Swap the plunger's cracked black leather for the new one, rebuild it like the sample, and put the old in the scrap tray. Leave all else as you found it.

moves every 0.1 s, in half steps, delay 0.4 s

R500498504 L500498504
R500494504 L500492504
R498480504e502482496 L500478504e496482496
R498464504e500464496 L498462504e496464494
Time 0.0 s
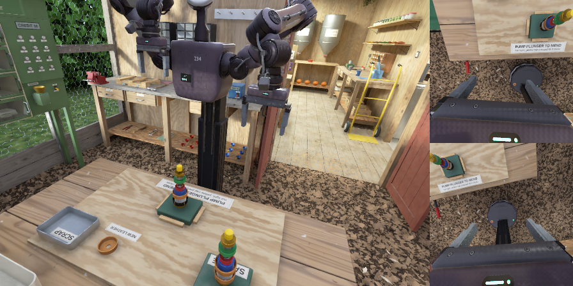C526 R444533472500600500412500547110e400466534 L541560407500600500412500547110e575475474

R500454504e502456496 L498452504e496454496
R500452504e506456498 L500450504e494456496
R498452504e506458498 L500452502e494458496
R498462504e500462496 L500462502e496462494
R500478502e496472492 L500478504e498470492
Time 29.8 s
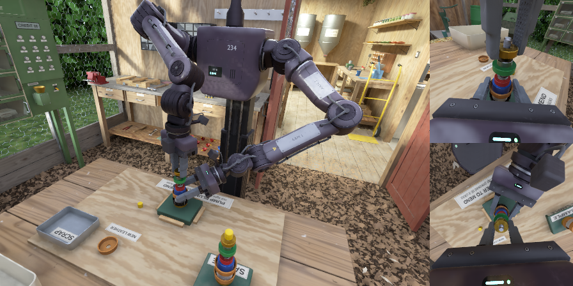C526 R479591389500600500578500438029e450488452 L476610388410535472470499595048e604549413

R500498506502392500500e504502498
R500498506500392500500e500502500
R500498506500390500500e500502500
R500498506502390500500e502504498
R500498506500392500500e504500498
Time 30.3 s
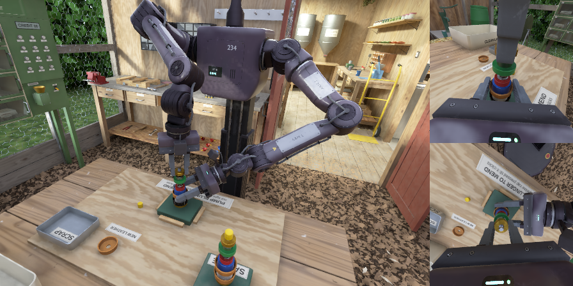C526 R479591389500600500593500537029e450488452 L476610388410535472470499595048e604549413

R500498506500392500500e504500498
R500498506500390500500
R500498504500390500500
R500498504500398502511
R500498504500432500500
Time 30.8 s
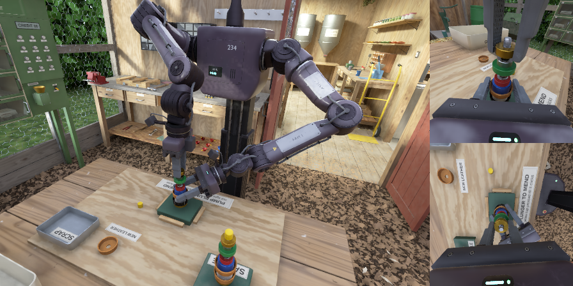C526 R479591389500600500515500599029e450488452 L476610388410535472470499595048e604549413

R500500504500476500500
R500500504500536502500
R500498502500586500500
R500498500500606500500
R498500502500608500500
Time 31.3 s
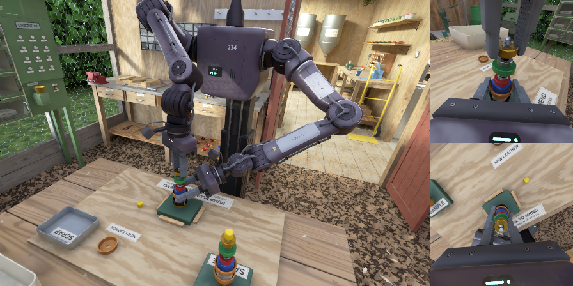C526 R479591389501600500431500572029e454483452 L476610388410535472470499595048e604549413

R500498504500608500500
R500498504500610500500
R500500502500610500500
R500500502500608500500
R500498502500608500500
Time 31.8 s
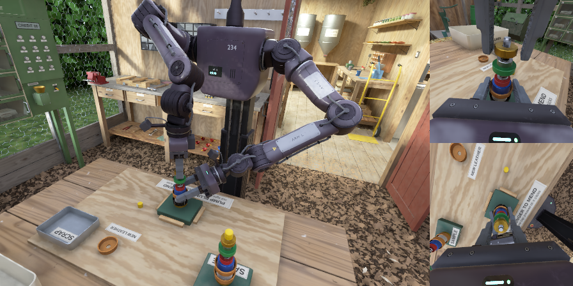C526 R479591389500600500506500600040e448490451 L476610388410535472470499595048e604549413

R502498502500608500500
R502500504500610500500e498516498
R500500504500610502500e502500500
R500498502500608502500e508494498
R502498502500608500500
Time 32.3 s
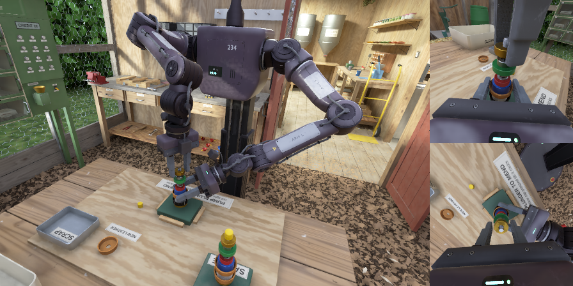C526 R479591389501600500584500554040e445497451 L476610388410535472470499595048e604549413

R500498502500610500500e502506498
R498500502500610500500e502498500
R500498502500608500500e502498500
R502498504500608500500e504500498
R502498502500610500500e504502498
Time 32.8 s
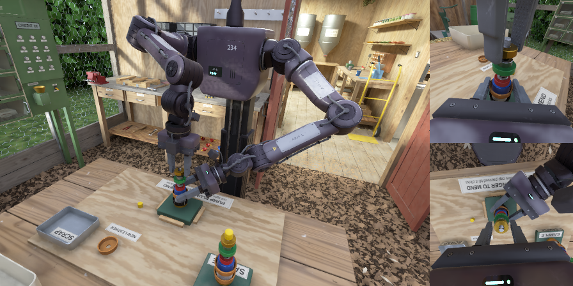C526 R479591389500600500589500454040e444499451 L476610388410535472470499595048e604549413

R500500502500610500500e504502498
R500500502500608500500e506498498
R500498502500608500500e504494500
R502498504500610500500e502506498
R500498504500610500500e502504498
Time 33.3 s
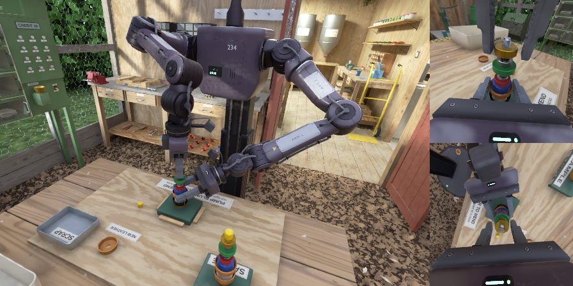C526 R479591389500600500504500400040e444498451 L476610388410535472470499595048e604549413

R500500504500608500500e504500498
R500500502500602500480e504502498
R500500504500570500500
R500498504500532500500
R500498502500510500500
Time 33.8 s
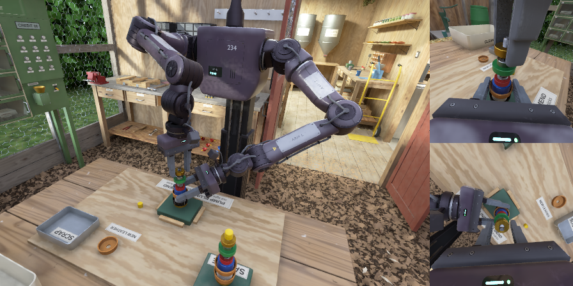C526 R479591389500600500416500446040e444498451 L476610388410535472470499595048e604549413

hold
hold
hold
hold
R500498502500454500500
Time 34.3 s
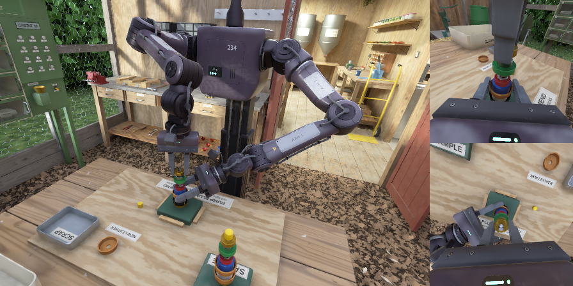C526 R479591390500600500400500497029e444499451 L476610388410535472470499595048e604549413

R500498502500406500500e514472500
R502498502500392500500
R502498502500392500500
R502498502500390500500e518470502
R502498502500390500500
R504498502500390500500e512482502
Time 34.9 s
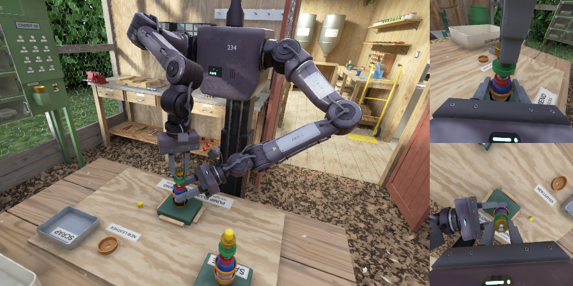C526 R479591390500600500411500454029e445496451 L476610388410535472470499595048e604549413

R504498504500390500500e506494500
R504498504500392500500e504496500
R504498504500392498500e500500500
R504498506500390498500e500500500
R504498506500390500500e498502500
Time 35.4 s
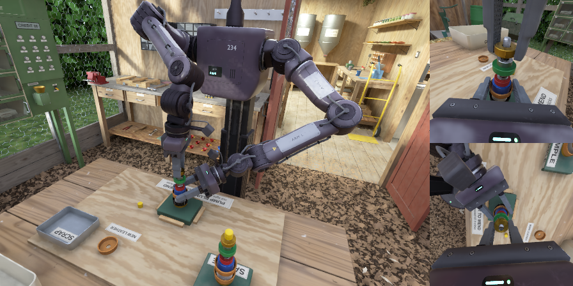C526 R479591389499600500506500400029e450489451 L476610388410535472470499595048e604549413

R504498506500390500500e498502500
R504498508500392500500e498504500
R502498508500392500500e500502500
R502498508502390500500e500502500
R502498508502390500500e502502498
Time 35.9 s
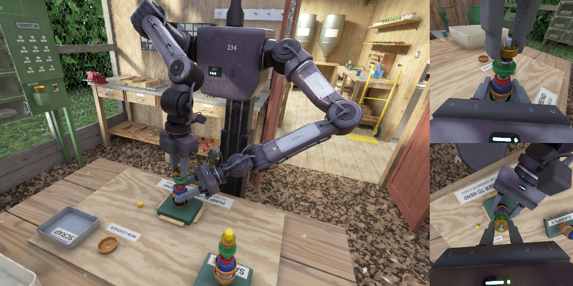C526 R479591389500600500584500446029e450488452 L476610388410535472470499595048e604549413

R500498508502392500500e500502500
R500498508500392500500e502502498
R500498508502392500500e502504498
R498498508502390500500e504502498
R498498506500390500500e500502500
